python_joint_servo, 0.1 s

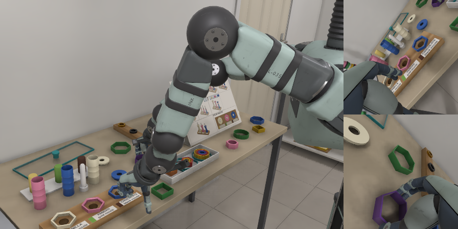R joints 81 1 28 45 48 3 23, 617 -235 22, 0 1 -100, 64 -77 -1, 52, tips 12 6 104, 20 71 105, 6 71 105, -8 34 56. L joints 121 14 -3 110 -22 16 -46, 500 196 146, -1 -1 -100, -86 51 0, 81, tips 12 9 104, 20 -87 105, 5 -88 105, -8 -34 55. Torso joints 805. Base. Camera 279 875 681, 19 -91 -38, -97 -22 5
right.servo_j([1.415, 0.011, 0.495, 0.781, 0.836, 0.055, 0.404])
right.gripper.move(0.052)
right.move_thumb(0.012, 0.006, 0.104)
right.move_index(0.020, 0.071, 0.105)
right.move_middle(0.006, 0.071, 0.105)
right.move_ring(-0.008, 0.034, 0.056)
left.servo_j([2.114, 0.241, -0.054, 1.915, -0.383, 0.274, -0.800])
left.gripper.move(0.081)
left.move_thumb(0.012, 0.009, 0.104)
left.move_index(0.020, -0.087, 0.105)
left.move_middle(0.005, -0.088, 0.105)
left.move_ring(-0.008, -0.034, 0.055)
torso.move(0.805)
base.move(0.000, 0.000, 0.000)

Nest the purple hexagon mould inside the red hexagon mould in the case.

right.gripper.move(0.036)
right.move_thumb(0.013, 0.020, 0.103)
right.move_index(0.019, 0.066, 0.105)
right.move_middle(0.005, 0.066, 0.105)
right.move_ring(-0.008, 0.034, 0.053)
left.move_thumb(0.013, 0.010, 0.104)
left.move_index(0.020, -0.088, 0.105)
